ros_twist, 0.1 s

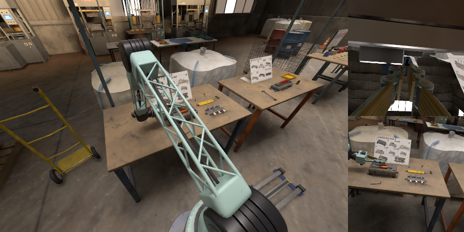R 817 -236 125, 9 -99 -14, 100 8 6, 8. Base. Camera 56 174 775, 67 -32 -67, -43 -90 0

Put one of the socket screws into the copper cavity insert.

twist: {linear: {x: 0.003, y: 0.001, z: -0.021}, angular: {x: 0.03, y: 0.02, z: -0.01}}
gripper: {position: 0.000}
cmd_vel: {linear: {x: 0.000, y: 0.000}, angular: {z: 0.00}}
